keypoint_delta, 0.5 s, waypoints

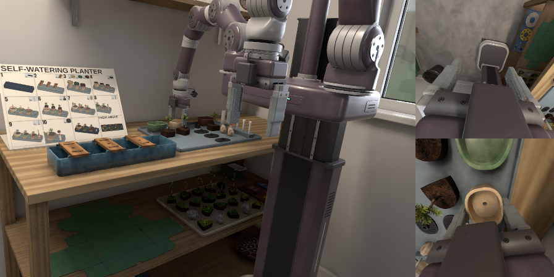R -109 339 1444, 0 100 0, -79 0 61, 69. L 100 128 595, 0 100 0, -65 0 76, 94. Base. Camera 380, 3 27 96, 99 -10 0

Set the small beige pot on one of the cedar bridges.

R498437497497499504504499498 L500500500 B500500500
